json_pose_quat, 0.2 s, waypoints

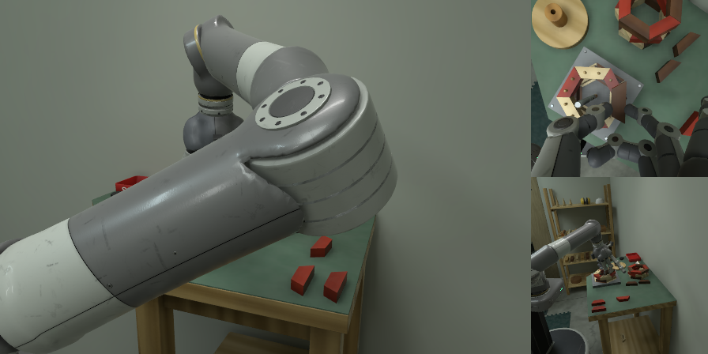R 510 90 101, 17 20 -97, 75 -67 0, 19, tips 0 -23 175, 30 126 155, 0 18 178, -30 -25 119. Camera -18 -446 336, 76 60 -25, 62 -78 1
{"arm": {"position": [0.510, 0.090, 0.101], "rotation": [0.054, -0.905, -0.405, -0.120], "gripper": 0.019, "thumb": [0.000, -0.023, 0.175], "index": [0.030, 0.126, 0.155], "middle": [0.000, 0.018, 0.178], "ring": [-0.030, -0.025, 0.119]}}

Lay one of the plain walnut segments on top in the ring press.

{"arm": {"position": [0.509, 0.091, 0.091], "rotation": [0.054, -0.907, -0.401, -0.120], "gripper": 0.003, "thumb": [0.000, -0.013, 0.171], "index": [0.030, 0.127, 0.156], "middle": [0.000, 0.005, 0.173]}}
